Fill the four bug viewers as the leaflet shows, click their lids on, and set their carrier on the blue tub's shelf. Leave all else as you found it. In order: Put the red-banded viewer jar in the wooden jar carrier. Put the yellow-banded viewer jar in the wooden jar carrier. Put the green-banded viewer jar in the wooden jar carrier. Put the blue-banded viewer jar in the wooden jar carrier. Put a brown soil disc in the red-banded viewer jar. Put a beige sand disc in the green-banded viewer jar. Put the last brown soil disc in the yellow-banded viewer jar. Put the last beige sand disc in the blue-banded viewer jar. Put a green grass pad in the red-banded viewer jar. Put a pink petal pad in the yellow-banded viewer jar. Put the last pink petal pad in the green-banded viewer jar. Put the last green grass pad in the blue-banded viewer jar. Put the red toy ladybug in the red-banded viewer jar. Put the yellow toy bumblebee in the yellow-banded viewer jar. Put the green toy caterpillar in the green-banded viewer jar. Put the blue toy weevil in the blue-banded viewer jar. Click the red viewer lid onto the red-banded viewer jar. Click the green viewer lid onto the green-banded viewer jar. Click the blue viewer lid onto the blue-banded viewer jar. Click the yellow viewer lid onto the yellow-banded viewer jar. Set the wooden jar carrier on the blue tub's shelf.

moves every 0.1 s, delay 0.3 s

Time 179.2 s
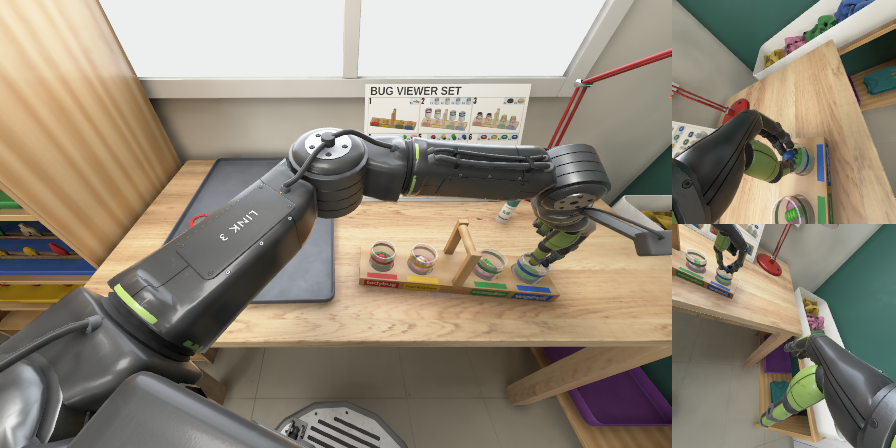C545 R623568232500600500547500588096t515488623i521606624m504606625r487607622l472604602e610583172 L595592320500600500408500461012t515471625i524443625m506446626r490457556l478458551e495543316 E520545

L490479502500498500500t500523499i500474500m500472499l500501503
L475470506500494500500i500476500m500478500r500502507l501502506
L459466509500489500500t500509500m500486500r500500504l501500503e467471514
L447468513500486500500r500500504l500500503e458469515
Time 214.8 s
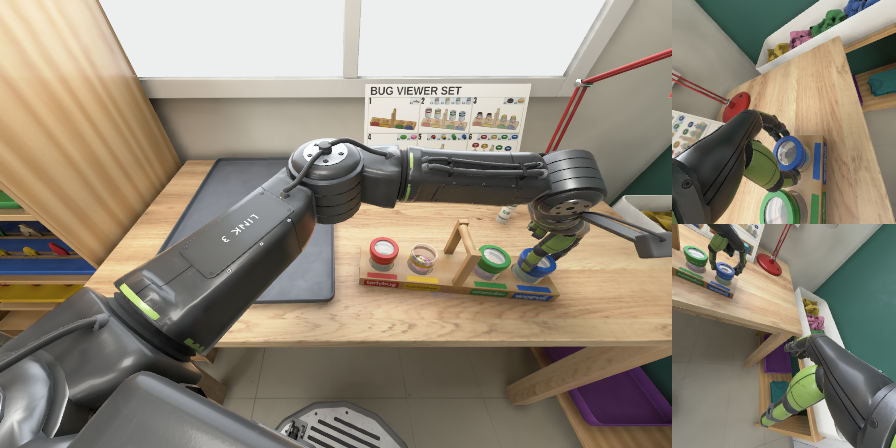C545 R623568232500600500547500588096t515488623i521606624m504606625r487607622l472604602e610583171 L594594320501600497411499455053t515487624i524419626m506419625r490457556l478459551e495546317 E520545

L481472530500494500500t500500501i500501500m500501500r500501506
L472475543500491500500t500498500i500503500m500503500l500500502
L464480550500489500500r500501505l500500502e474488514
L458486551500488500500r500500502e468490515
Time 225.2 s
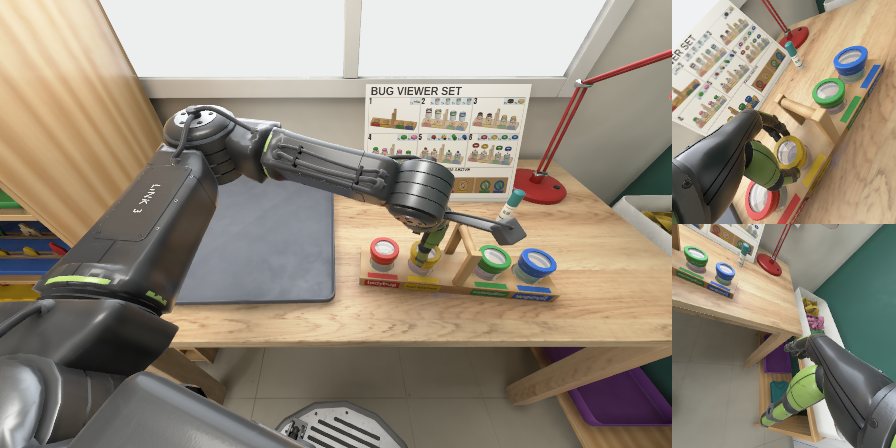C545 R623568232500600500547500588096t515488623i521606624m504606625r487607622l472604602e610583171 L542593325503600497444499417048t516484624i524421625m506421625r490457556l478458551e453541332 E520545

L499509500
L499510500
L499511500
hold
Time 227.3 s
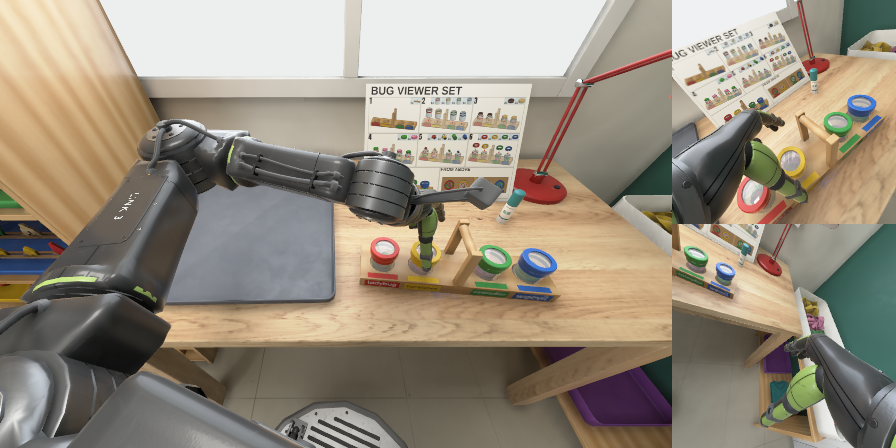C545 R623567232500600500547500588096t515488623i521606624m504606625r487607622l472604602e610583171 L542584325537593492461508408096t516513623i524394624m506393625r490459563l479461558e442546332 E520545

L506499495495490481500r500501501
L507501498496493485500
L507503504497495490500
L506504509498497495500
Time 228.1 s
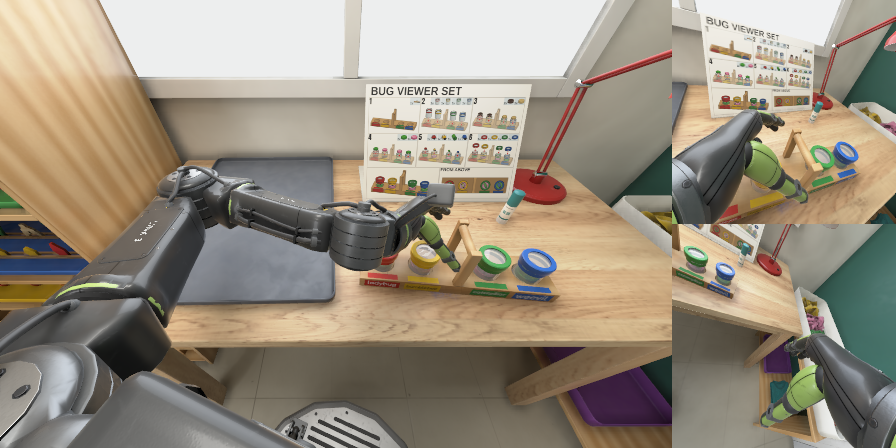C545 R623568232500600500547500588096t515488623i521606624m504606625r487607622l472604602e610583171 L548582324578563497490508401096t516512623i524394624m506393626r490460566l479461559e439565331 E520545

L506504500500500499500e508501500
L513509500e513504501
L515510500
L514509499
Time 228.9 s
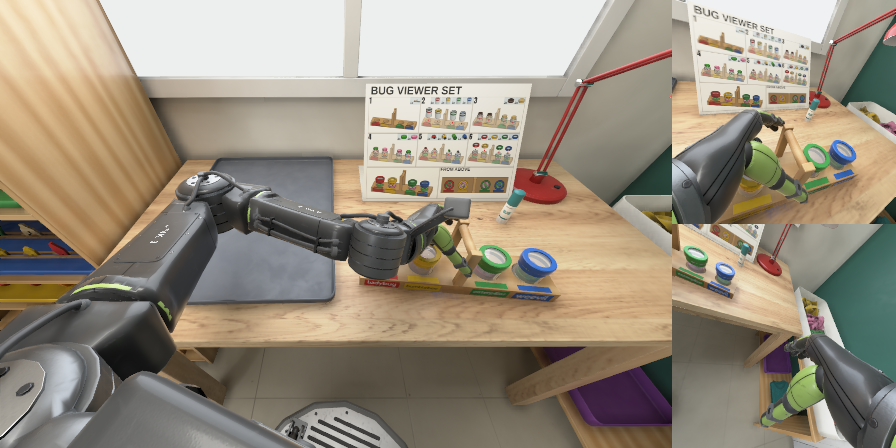C545 R623567232500600500547500588096t515488623i521606624m504606625r487607622l472604602e610583171 L555586324579562497490508401096t516512623i524394624m506393626r490460566l479461559e445567331 E520545

Li500502501
hold
L500499500t499495501i500506502m500505500
Li500503501
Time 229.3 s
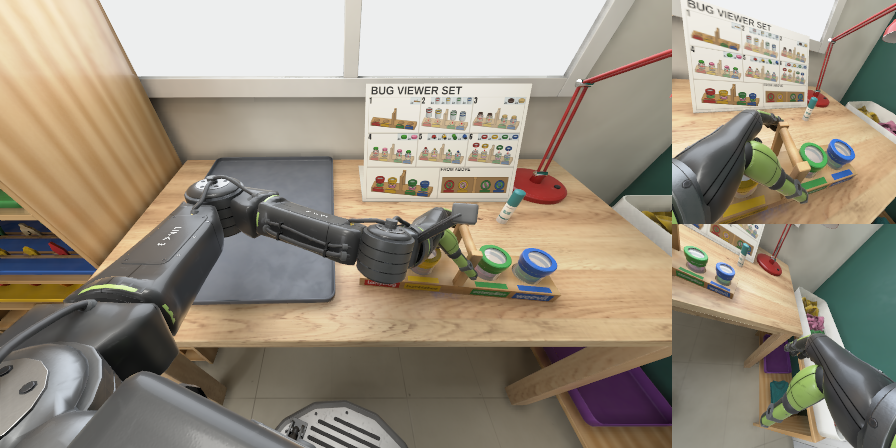C545 R623567232500600500547500588096t515488623i521606624m504606625r487607622l472604602e610583171 L557588324579561497490508401096t516512623i524392623m506393626r490460566l479461559e447569331 E520545

L501499499501500500500t500494501m500504500
Lt500494501m500505500
Lt500494500
L500499500500500500500t500501500m500505500
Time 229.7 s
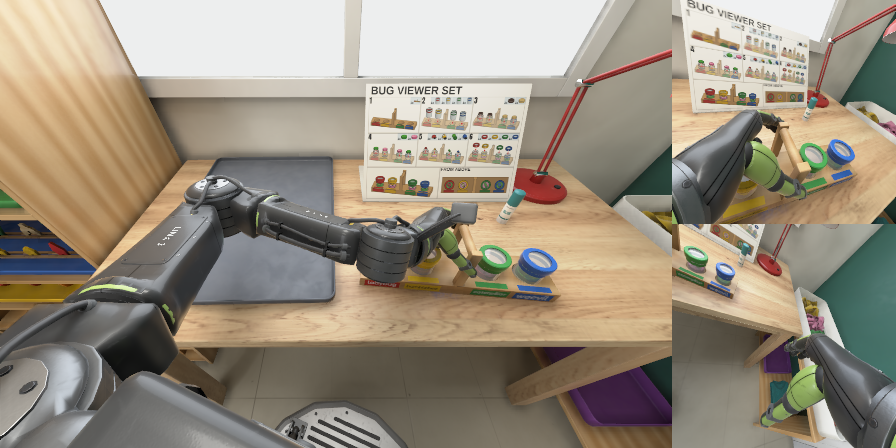C545 R623567232500600500547500588096t515488623i521606624m504606625r487607622l472604602e610583171 L558587324579561497490508401096t515508624i524393624m506398625r490460566l479461559e447569331 E520545

Lt500501500m501500500
Lt501484502i500513504m500507500r500500499l500500499
Lt501467501i500521505m500515500r500500497l500500497
Lt502455497i499527505m500521499l501500497
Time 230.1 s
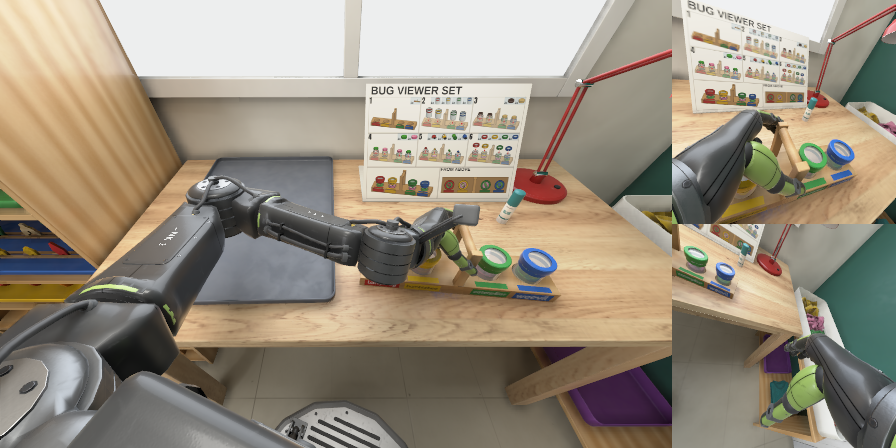C545 R623567232500600500547500588096t515488623i521606624m504606625r487607622l472604602e610583171 L558587324579561498490509401093t515505624i523392623m506402625r490460566l479461559e448570331 E520545

Lm500520498r500500497
Li500523504r500500497l501499498
Ll500500498
L500498500r500500497l500500498
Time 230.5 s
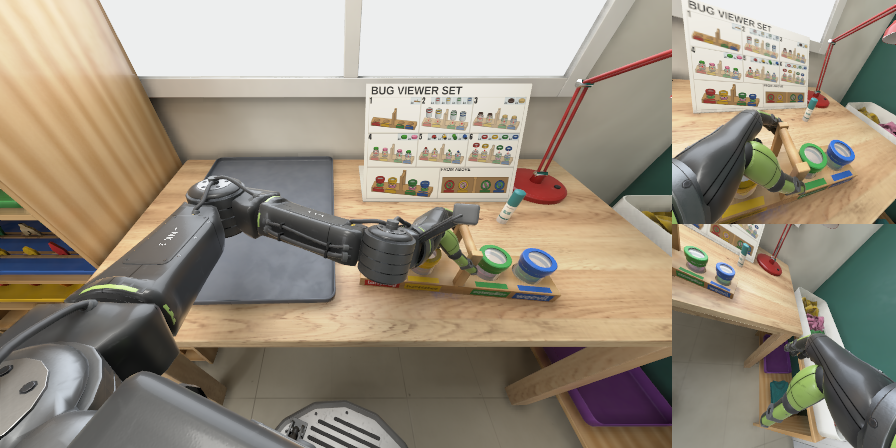C545 R623567232500600500547500588096t515488623i521606624m504606625r487607622l472604602e610583171 L558587324579561498490509401088t515503625i523396625m506404626r490460563l479461557e448570331 E520545

L500493500l500500498
L500487499r500499497l500499498
L499482500e502487502
L498483501e501486502
L498489501t507456497r499499499l500499498
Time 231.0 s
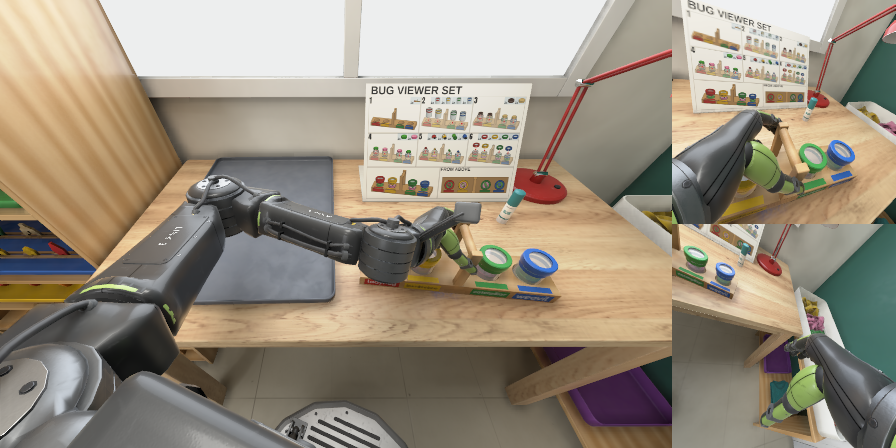C545 R623567232500600500547500588096t515488623i521606624m504606625r487607622l472604602e610583171 L558586324579561497490508401087t513503625i523397625m506404626r491460559l479460553e448569331 E520545

L498493500
L498495500t509456497i499520503m499520498
Lr500499499
hold
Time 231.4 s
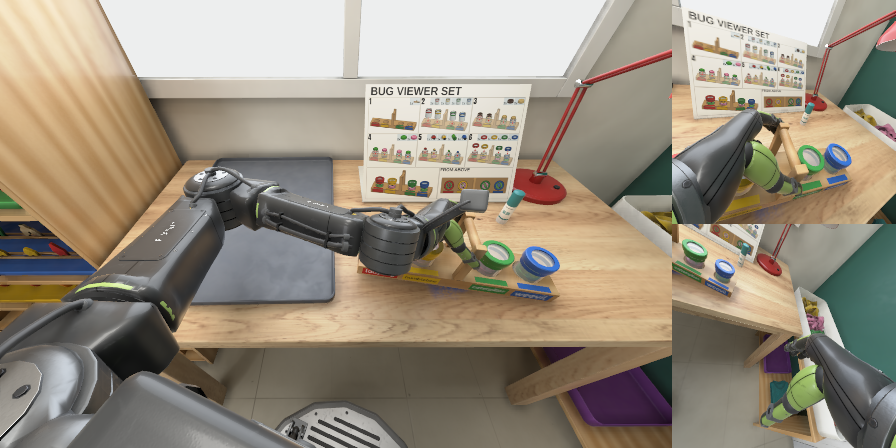C545 R623568232500600500547500588096t515488623i521606624m504606625r487607622l472604602e610583171 L558582324579561497490509401087t511503624i524398625m506404626r490459557l478459552e448566331 E520545

hold
L497490499
L495483498
L490478500500502500500
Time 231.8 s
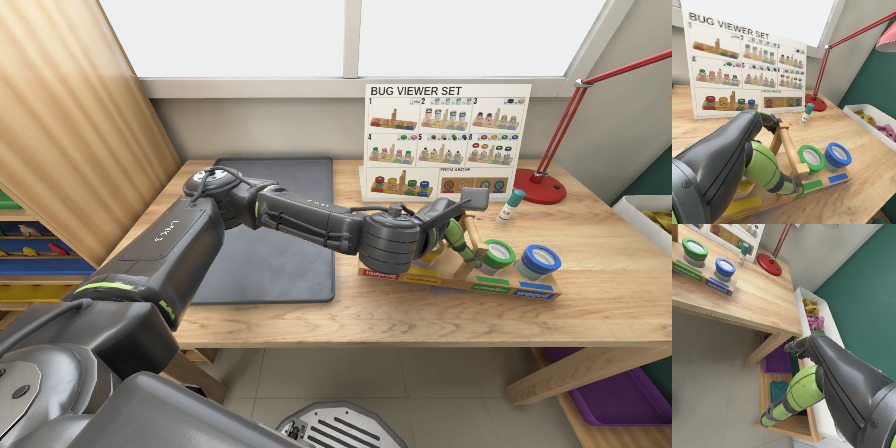C545 R623568232500600500547500588096t515488623i521606624m504606625r487607622l472604602e610583171 L558582324579561497490509401086t513503625i523399625m505404625r490458556l478459551e448565331 E520545

L484478502499504500500
L476484501499505500500
L471492499499506500500e464493497
L474497498499505500500t508456496i499518503r500499500e468495496
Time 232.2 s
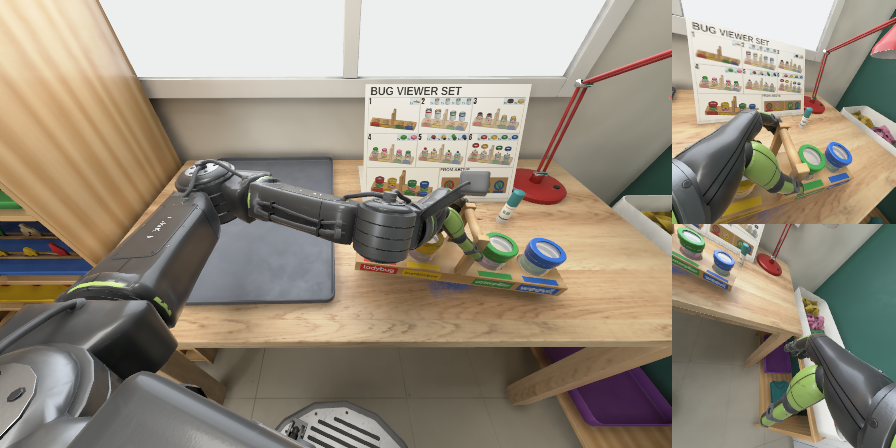C545 R623568232500600500547500588096t515488623i521606624m504606625r487607622l472604602e610583171 L556577323579561496489509401086t513503625i522399625m505404625r490458556l478459551e447563332 E520545

L481497499499503500500e478497496
L491497499e490498498
hold
L499498500
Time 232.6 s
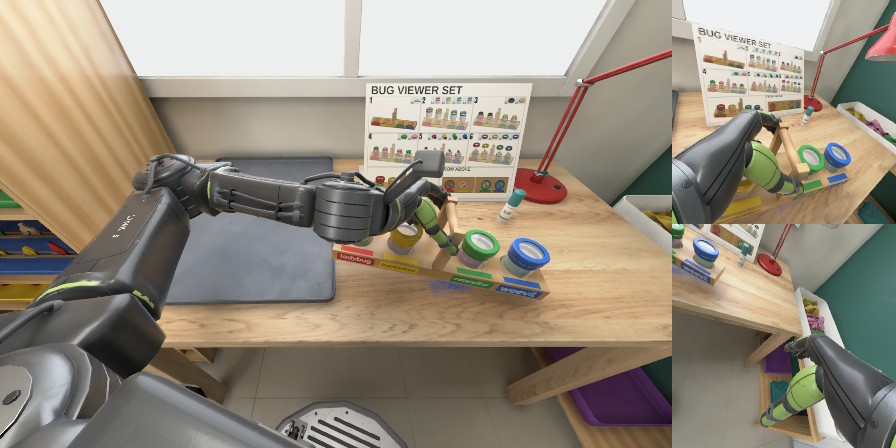C545 R623567232500600500547500588096t515488623i521606624m504606625r487607622l472604602e610583171 L546573323578561490481507402086t513503625i522399625m505404625r490458556l478459551e433559331 E520545

Lt505456497
E499500
E488497
E467492
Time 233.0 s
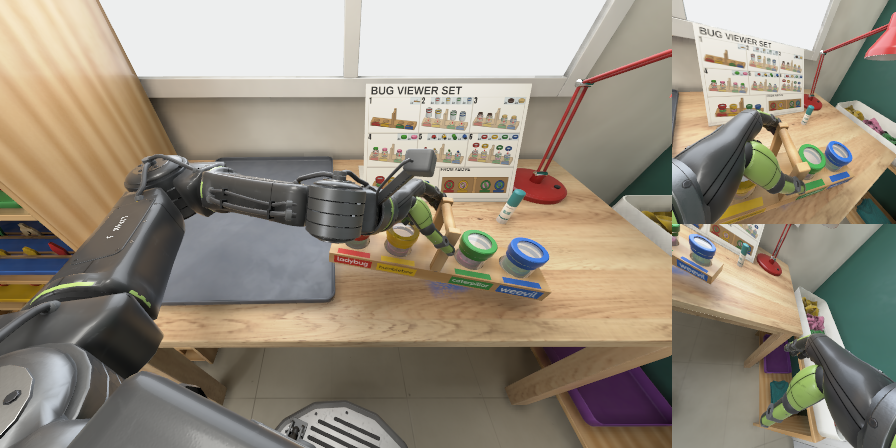C545 R623568232500600500547500588096t515488623i521606624m504606625r487607622l472604602e610583171 L544573323578561488480507402086t516503625i521399625m505404625r490457556l478459551e430559330 E520545

E438485
Lt504456497 E409479
E382473
E361468
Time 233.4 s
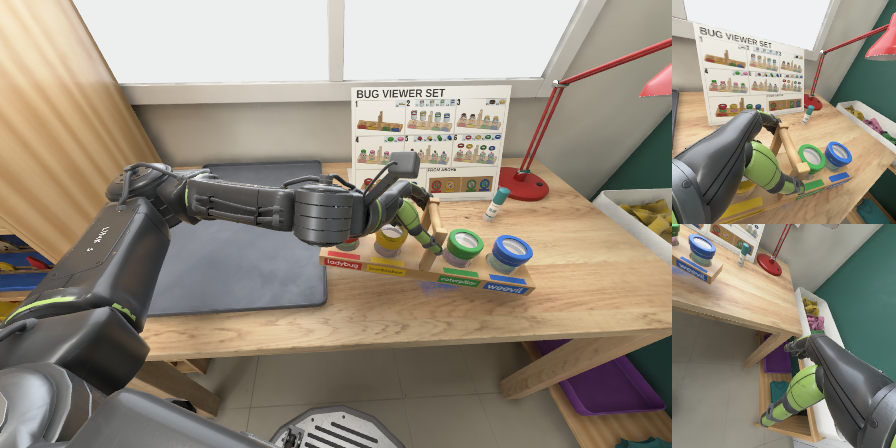C544 R623568241500600500540500592096t515488623i521606624m504606625r487607622l472604602e614583180 L536573326579561494488507401086t515503625i521399625m505404625r490457556l478459551e423560324 E515544

E345464
E335461
E333461
E338462
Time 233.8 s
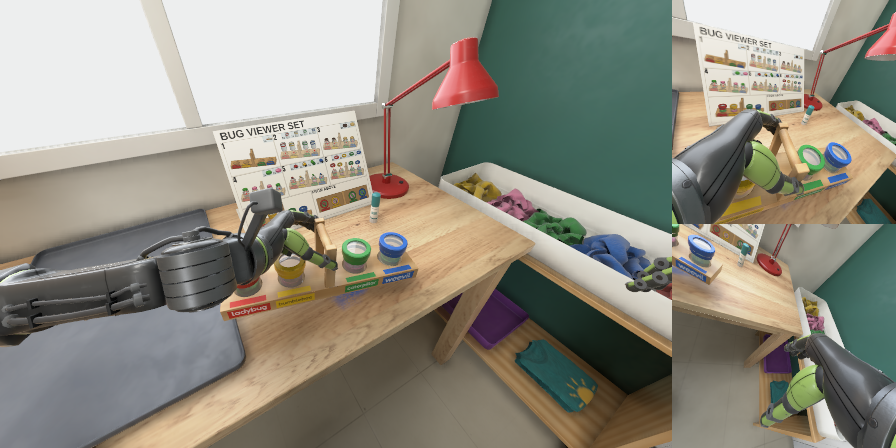C537 R601570299500600500490500600096t515488623i521606624m504606625r487607622l472604602e624586242 L484575330571561534538507408086t513503624i522399625m505404625r490457556l478459551e386562273 E486537

E349464
Lt507456497i501517504m501520499 E366468
E390474
E418481
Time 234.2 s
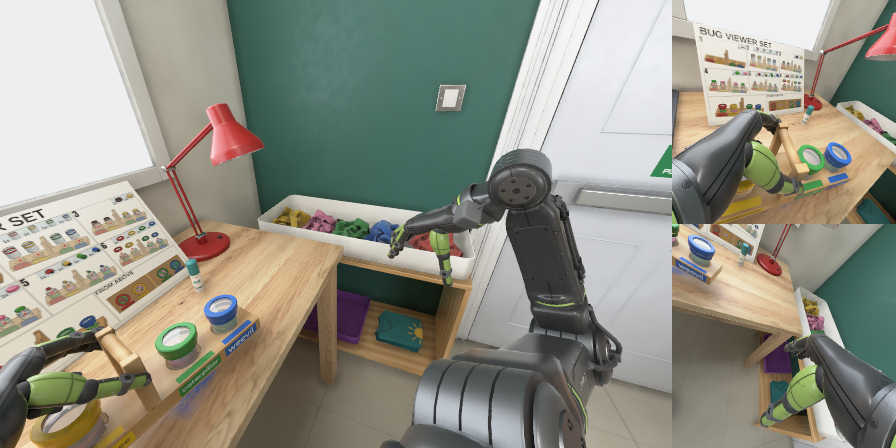C527 R528574348500600500427500568096t515488623i521606624m504606625r487607622l472604602e583589320 L420579294531561573590507456086t513503624i522399625m505404625r490457556l478459551e384566186 E444527

E449488
hold
hold
hold
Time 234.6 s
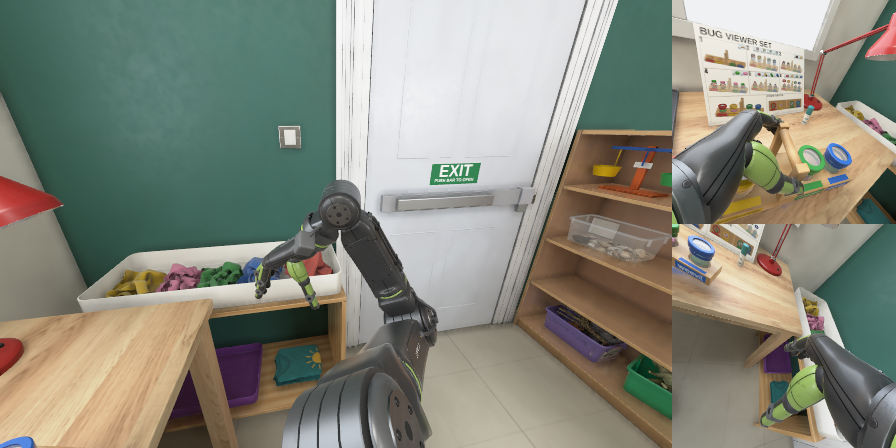C521 R470577348500600500404500527096t515488623i521606624m504606625r487607622l472604602e532592348 L399582251495561579600507502088t513503624i523396625m506404626r490457556l478459551e415569138 E417521

hold
hold
hold
hold
B500499498
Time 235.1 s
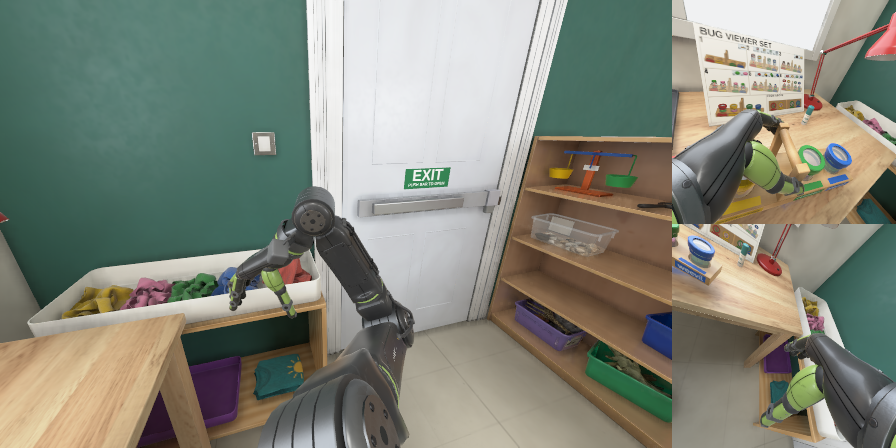C520 R464577346500600500402500522096t515488623i521606624m504606625r487607622l472604602e525592350 L397582245490561578600507507088t513503624i523396625m506404626r490457556l478459551e420569134 E414520

Lt508455497i499520504 B498496493
B496492485
B495488478
B494484471
B492480464
B490477459
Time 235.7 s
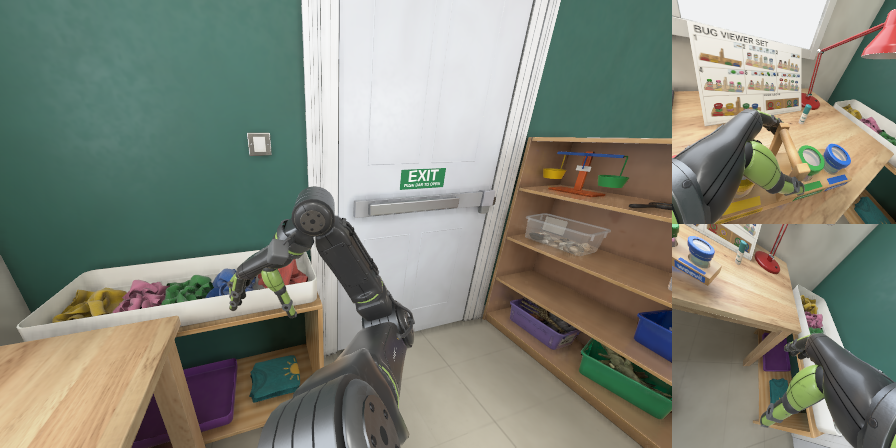C520 R464577346500600500402500522096t515488623i521606624m504606625r487607622l472604602e526592350 L397582245490561578600506507087t514503624i522397625m506404626r490457556l478459551e421569134 E414520

B488474453
B487472446
B485469441
B484466436
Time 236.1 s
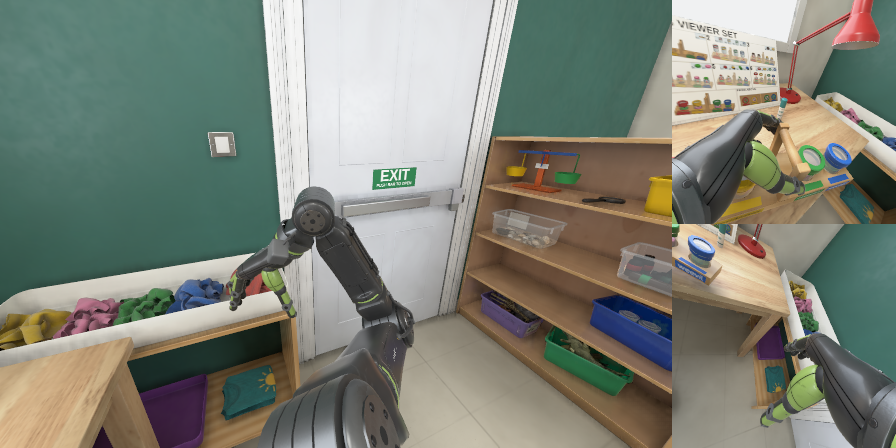C520 R464577346500600500402500522096t515488623i521606624m504606625r487607622l472604602e526592350 L397582245490561578600507507087t515503625i522397625m506404626r490457556l478459551e421569134 E414520

B483464432
B482462428
B481460425
Lt506455496i501518503 B480458422
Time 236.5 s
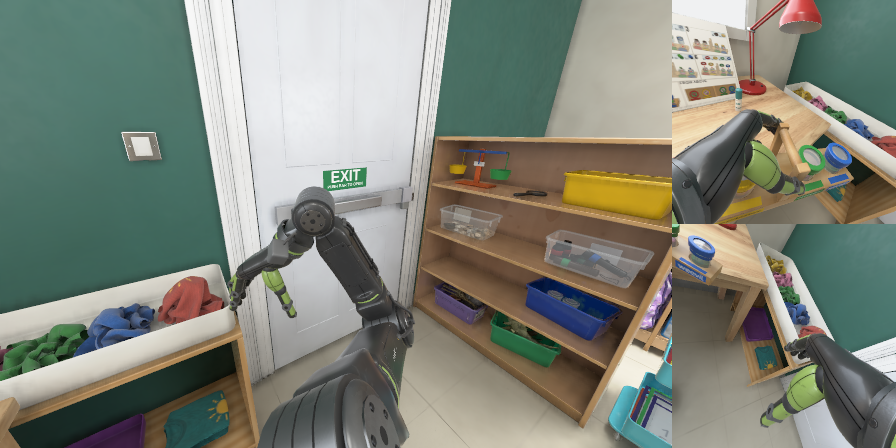C520 R464577346500600500402500522096t515488623i521606624m504606625r487607622l472604602e526592350 L397582245490561578600507507087t515503625i522397625m506404626r490457556l478459551e421569134 E414520

B479458420
B478457418
L502497498500500500500 B479456417
B479456417
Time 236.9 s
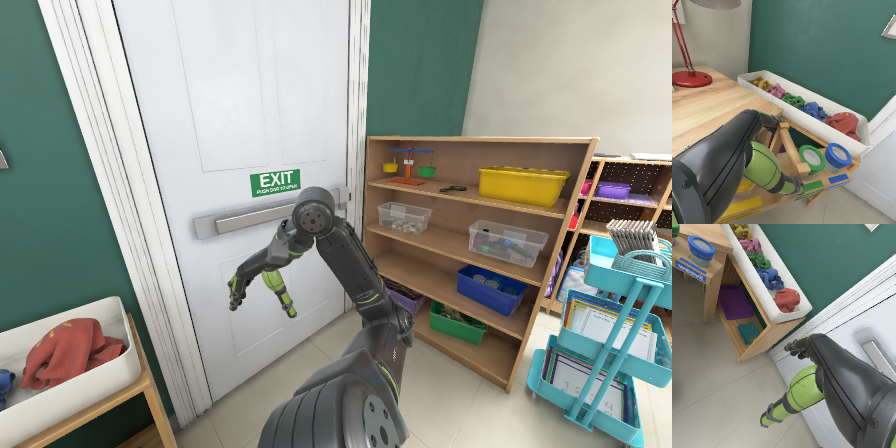C520 R464577346500600500402500522096t515488623i521606624m504606625r487607622l472604602e526592349 L397582245490561578600507507087t515503625i522397625m506404626r490457556l478459551e421569134 E414520

B478456416
B478456418
B479457419
B480459422
